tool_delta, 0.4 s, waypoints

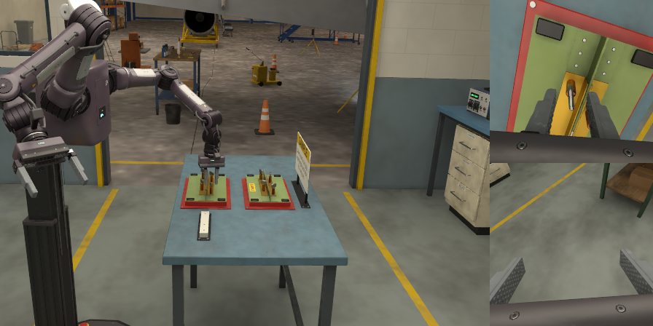R -410 408 1032, 58 60 -55, -68 -1 -73, 110. L -125 760 2016, 0 100 0, -97 -1 -25, 35. Base. Camera 853, 1 31 95, 100 -3 0

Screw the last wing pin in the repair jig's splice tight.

R500500500500500500500 L482505442509501500500 B500500500
